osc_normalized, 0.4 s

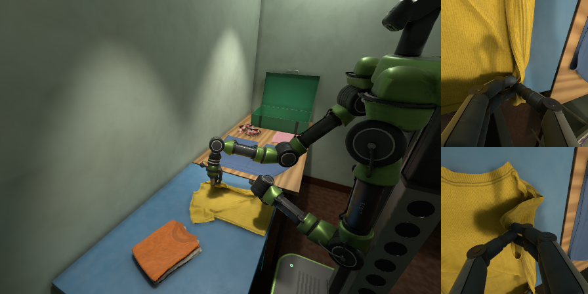R 629 4 68, -1 -34 -94, 0 -94 34, 0, tips 0 -5 144, 12 2 146, -12 3 146. L 365 -38 43, -1 -42 -91, -1 -91 42, 0, tips 0 6 145, 12 -6 146, -12 -4 146. Base. Camera 246 808 742, 37 -81 -46, -90 -43 2

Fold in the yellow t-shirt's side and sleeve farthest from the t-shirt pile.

[0.005, 0.128, -0.106, -0.073, 0.033, 0.075, 1.00, 0.000, 0.000, 0.000, 0.000, 0.000, 0.000, 0.000, 0.000, 0.000, 0.002, 0.039, -0.038, -0.109, 0.002, 0.000, 1.00, 0.000, 0.000, 0.000, 0.000, 0.000, 0.000, 0.000, 0.000, 0.000, 0.000, 0.000, 0.000]
